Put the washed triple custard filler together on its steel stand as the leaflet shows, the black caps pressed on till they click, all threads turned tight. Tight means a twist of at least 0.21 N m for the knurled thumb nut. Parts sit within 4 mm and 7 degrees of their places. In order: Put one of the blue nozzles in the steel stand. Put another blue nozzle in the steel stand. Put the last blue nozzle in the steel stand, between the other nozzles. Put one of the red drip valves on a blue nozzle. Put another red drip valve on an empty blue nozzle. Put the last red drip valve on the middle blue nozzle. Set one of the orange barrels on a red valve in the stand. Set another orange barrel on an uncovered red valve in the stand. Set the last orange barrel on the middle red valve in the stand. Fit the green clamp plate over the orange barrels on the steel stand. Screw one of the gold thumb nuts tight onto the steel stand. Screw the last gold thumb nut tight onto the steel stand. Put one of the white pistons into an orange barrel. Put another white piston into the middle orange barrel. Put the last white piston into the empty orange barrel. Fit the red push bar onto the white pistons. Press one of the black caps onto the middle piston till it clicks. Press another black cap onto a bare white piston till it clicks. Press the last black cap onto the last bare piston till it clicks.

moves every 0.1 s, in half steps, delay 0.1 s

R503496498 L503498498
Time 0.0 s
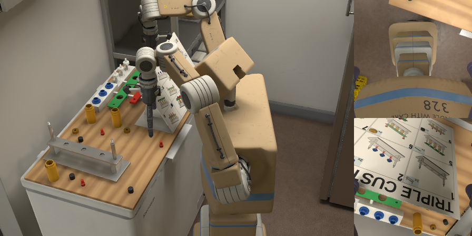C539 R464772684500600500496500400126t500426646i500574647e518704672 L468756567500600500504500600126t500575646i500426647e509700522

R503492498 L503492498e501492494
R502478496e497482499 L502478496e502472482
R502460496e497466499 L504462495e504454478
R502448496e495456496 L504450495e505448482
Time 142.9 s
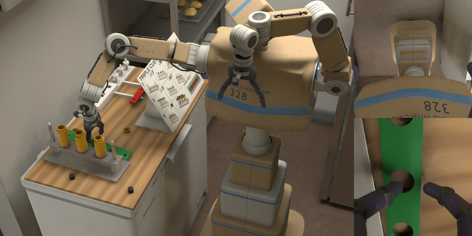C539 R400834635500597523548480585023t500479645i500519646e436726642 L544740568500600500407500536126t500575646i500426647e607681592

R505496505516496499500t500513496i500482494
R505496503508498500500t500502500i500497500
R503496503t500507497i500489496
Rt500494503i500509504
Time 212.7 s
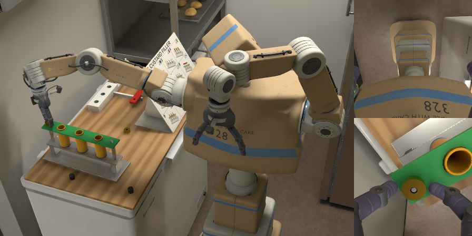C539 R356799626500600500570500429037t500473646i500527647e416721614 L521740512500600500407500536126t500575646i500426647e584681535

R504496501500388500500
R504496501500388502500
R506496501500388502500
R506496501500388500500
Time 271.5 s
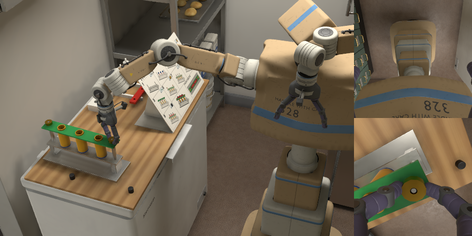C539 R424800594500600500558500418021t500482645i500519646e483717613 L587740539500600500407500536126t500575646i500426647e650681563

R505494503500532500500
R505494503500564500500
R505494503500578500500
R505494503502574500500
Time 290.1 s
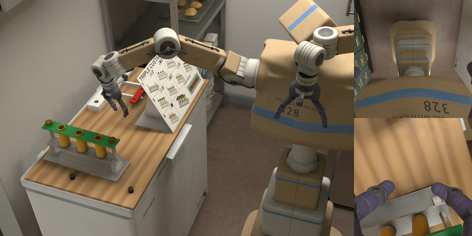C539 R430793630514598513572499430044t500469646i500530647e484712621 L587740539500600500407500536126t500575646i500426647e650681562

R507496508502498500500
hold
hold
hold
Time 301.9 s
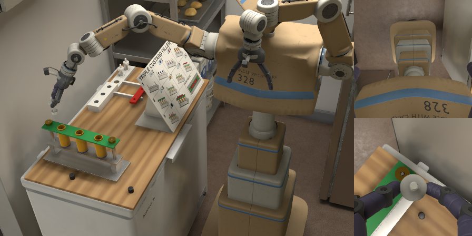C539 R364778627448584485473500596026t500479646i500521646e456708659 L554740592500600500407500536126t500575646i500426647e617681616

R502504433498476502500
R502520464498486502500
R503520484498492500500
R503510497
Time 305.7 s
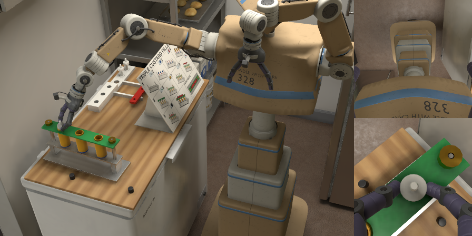C539 R371800619449583479461499592026t500479646i500521646e452715660 L554740592500600500407500536126t500575646i500426647e617680616

Rt500507498i500490498
Rt500501500i500499500
Rt500498500i500502500
Rt500496500i500504500
R502498502t500494500i500506500
Rt500493500
Rt500493500i500503500
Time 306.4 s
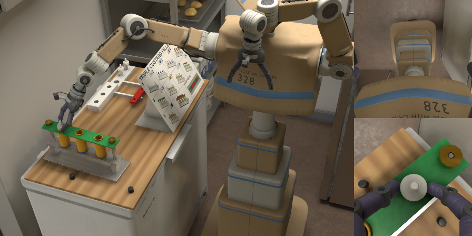C539 R371800619449584479461499592035t500475646i500526647e452715660 L554740592500600500407500536126t500575646i500426647e617681616

Rt500494500
hold
hold
Ri500498499
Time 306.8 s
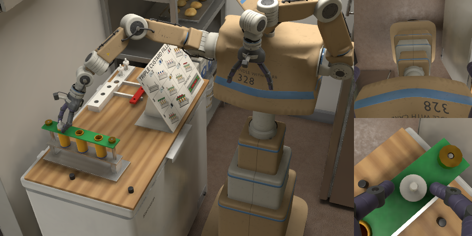C539 R371800619449584479461499592043t500469646i500528647e452715660 L554740592500600500407500536126t500575646i500426647e617681616

Rt500506499i500490498
Rt500511497i500483495
R504486501t500510498i500487496
R504468501t500501500i500499500
R504444501t500495502i500508502
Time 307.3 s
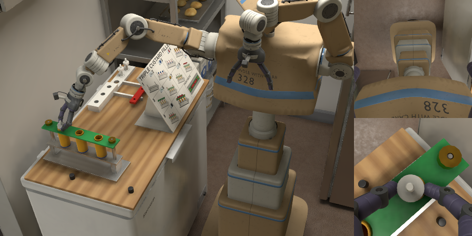C539 R371798619449584479461499592028t500475645i500519644e452714660 L554740592500600500407500536126t500575646i500426647e617681616

R503428503t500494501i500511502
R505432515500504500500t500495501i500511502
R505452536500508500500i500506500
R505478561500514500500i500502500
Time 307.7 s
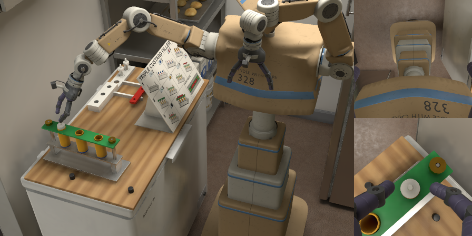C539 R371786622448583480463499593045t500469646i500530647e455707664 L554740592500600500407500536126t500575646i500426647e617681616

R506500587500522500500
R507512602500526500500
R510518606500528500500
R514520607500528500500
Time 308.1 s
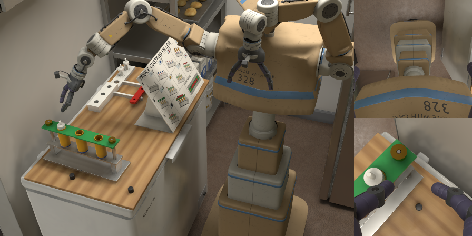C539 R372788642446583489479500598045t500469646i500530646e456704674 L554740592500600500407500536126t500575646i500426647e617681616

R516518606500528500500
R518518606500528498500
R520518607502528498500
R522518605502526500500
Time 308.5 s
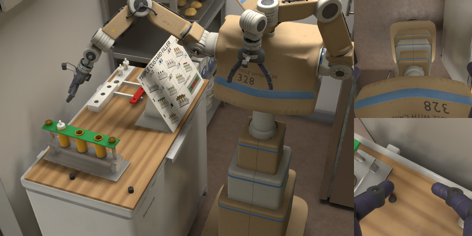C539 R375793664445584500499500600045t500469646i500530646e457703684 L554740592500600500407500536126t500575646i500426647e617681616

R525518604500526500500
R527518604500526500500
R527518604500528500500
R530518605502528500500
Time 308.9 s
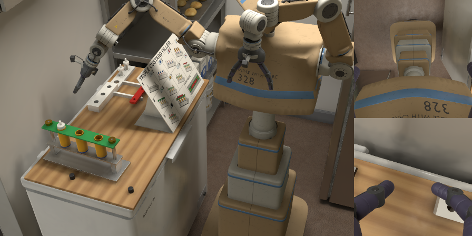C539 R380797686446583510518500598045t500469646i500530646e459702694 L554740592500600500407500536126t500575646i500426647e617681616

R533518601502528500500
R535518602500526500500
R536516600500526500500
R538516600500526498500
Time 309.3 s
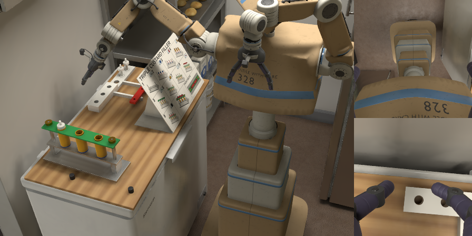C539 R386802707449583520536500593045t500469646i500530646e462703701 L554740592500600500407500536126t500575646i500426647e617681616

R541518601500526498500
R542518597500526500500
R544516598502526500500
R548516598502526500500
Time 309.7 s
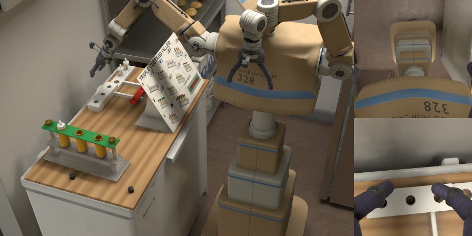C539 R395806728454584529553500585045t500469646i500530646e464704707 L554740592500600500407500536126t500575646i500426647e617681616

R549516595500524500500
R551518597500526500500
R551516595500526500500
R553516593500524500500
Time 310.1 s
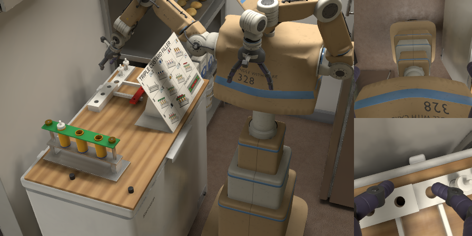C539 R405810749460584537568500574045t500469646i500530646e466706713 L554740592500600500407500536126t500575646i500426647e617681616

R552516589500524500500
R548514580500522500500
R538510559500516500500
R523504536502508500500
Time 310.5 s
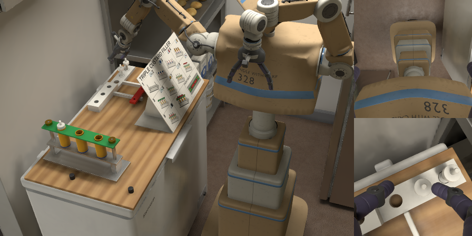C539 R414814765465584542578501563045t500469646i500530646e467709718 L554740592500600500407500536126t500575646i500426647e617681616

hold
R503496503
hold
hold
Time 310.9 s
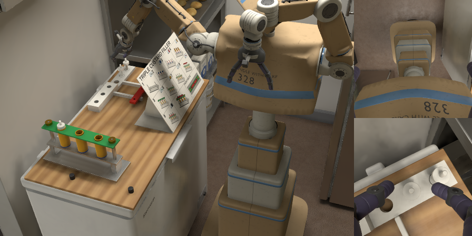C539 R415814767466584543578500562045t500469646i500530646e467709718 L554740592500600500407500536126t500575646i500426647e617681616

hold
hold
R502498498
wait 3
R502508500500502500500
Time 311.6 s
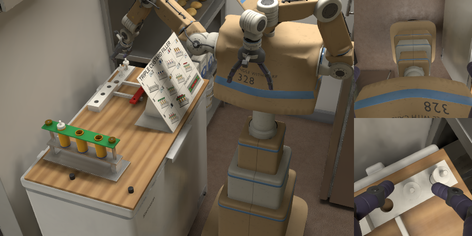C539 R415814766466584543578500562045t500469646i500530646e467710718 L554740592500600500407500536126t500575646i500426647e617681616

R502522500
R502534500
R502538498
R502540498
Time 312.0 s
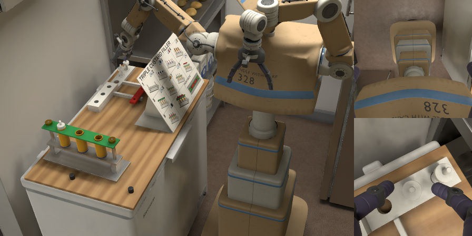C539 R415821766466584543579500561045t500469646i500530646e464714719 L554740592500600500407500536126t500575646i500426647e617681616

R504536501
R502532500
R504526499
R504514499
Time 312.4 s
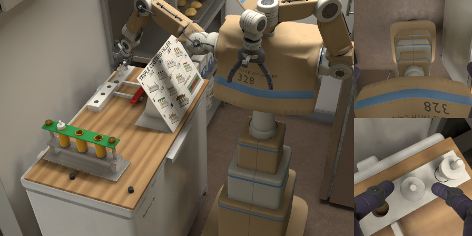C539 R415829766466584543579500561045t500469646i500530646e461720719 L554740592500600500407500536126t500575646i500426647e617681616

hold
R502496500
hold
Rt500505500i500495500
hold
